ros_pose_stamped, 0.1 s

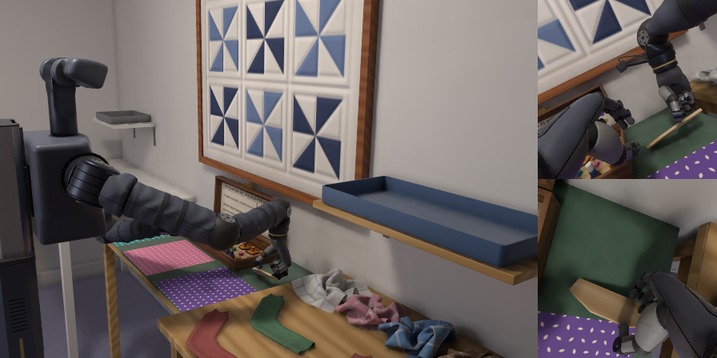R 582 -188 40, -57 24 -78, 74 -27 -62, 26, tips 16 19 107, 17 75 108, 6 45 62, -11 43 56, -22 42 51. L 520 -80 115, 57 -30 -77, -79 4 -61, 26, tips 15 -26 124, 23 -67 125, 7 -67 125, -10 -40 66, -21 -39 60. Base. Camera -215 -1473 705, 52 82 -23, 85 -53 1
right_pose: {position: {x: 0.5815, y: -0.1881, z: 0.0402}, orientation: {x: -0.778, y: -0.536, z: 0.176, w: 0.277}}
right_gripper: {position: 0.0259}
right_thumb: {thumb_x: 0.0163, thumb_y: 0.0190, thumb_z: 0.1066}
right_index: {index_x: 0.0167, index_y: 0.0746, index_z: 0.1079}
right_middle: {middle_x: 0.0063, middle_y: 0.0453, middle_z: 0.0625}
right_ring: {ring_x: -0.0105, ring_y: 0.0434, ring_z: 0.0557}
right_little: {little_x: -0.0220, little_y: 0.0416, little_z: 0.0507}
left_pose: {position: {x: 0.5204, y: -0.0795, z: 0.1155}, orientation: {x: -0.616, y: 0.710, z: -0.318, w: 0.125}}
left_gripper: {position: 0.0259}
left_thumb: {thumb_x: 0.0149, thumb_y: -0.0262, thumb_z: 0.1244}
left_index: {index_x: 0.0232, index_y: -0.0671, index_z: 0.1251}
left_middle: {middle_x: 0.0067, middle_y: -0.0672, middle_z: 0.1253}
left_ring: {ring_x: -0.0099, ring_y: -0.0400, ring_z: 0.0658}
left_little: {little_x: -0.0215, little_y: -0.0391, little_z: 0.0601}
base: {forward: 0.0000, left: 0.0000, turn_left: 0.000}

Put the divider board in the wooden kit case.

right_pose: {position: {x: 0.5811, y: -0.1878, z: 0.0416}, orientation: {x: -0.779, y: -0.519, z: 0.190, w: 0.297}}
right_gripper: {position: 0.0104}
right_thumb: {thumb_x: 0.0171, thumb_y: 0.0238, thumb_z: 0.1054}
right_index: {index_x: 0.0173, index_y: 0.0697, index_z: 0.1065}
right_middle: {middle_x: 0.0063, middle_y: 0.0445, middle_z: 0.0629}
right_ring: {ring_x: -0.0103, ring_y: 0.0429, ring_z: 0.0558}
right_little: {little_x: -0.0216, little_y: 0.0415, little_z: 0.0507}
left_pose: {position: {x: 0.5315, y: -0.1132, z: 0.1041}, orientation: {x: -0.632, y: 0.678, z: -0.350, w: 0.136}}
left_thumb: {thumb_x: 0.0147, thumb_y: -0.0261, thumb_z: 0.1246}
left_ring: {ring_x: -0.0100, ring_y: -0.0401, ring_z: 0.0657}
left_little: {little_x: -0.0211, little_y: -0.0398, little_z: 0.0597}
